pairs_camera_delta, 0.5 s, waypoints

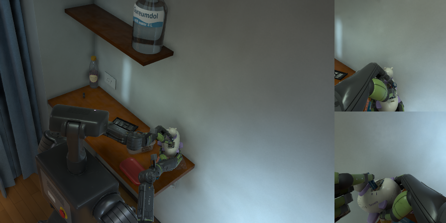R 14 201 1572, 1 -52 86, 99 13 7, 73, tips 14 3 125, 20 92 126, 4 90 126, -12 85 121, -28 104 102. L 17 137 1504, 76 46 47, -5 75 -66, 3, tips 14 -33 125, 16 -57 126, 6 -44 68, -10 -41 60, -21 -40 54. Base. Camera 1271, 14 -77 -62

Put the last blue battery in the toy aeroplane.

R: position x=+0 y=+0 z=+0 rotation rx=+0.1 ry=+0.0 rz=+0.0 grip=-15 thumb thumb_x=+5 thumb_y=+54 thumb_z=-13 index index_x=+0 index_y=-37 index_z=-5 middle middle_x=+1 middle_y=-20 middle_z=-3 ring ring_x=+0 ring_y=+0 ring_z=+0 little little_x=+0 little_y=+1 little_z=-1 | L: position x=-9 y=-2 z=+10 rotation rx=-11.1 ry=+5.3 rz=-8.9 grip=-3 thumb thumb_x=+1 thumb_y=-7 thumb_z=-2 index index_x=+1 index_y=+8 index_z=-2 middle middle_x=+0 middle_y=+0 middle_z=+0 ring ring_x=+0 ring_y=+0 ring_z=+0 little little_x=+0 little_y=+0 little_z=+0
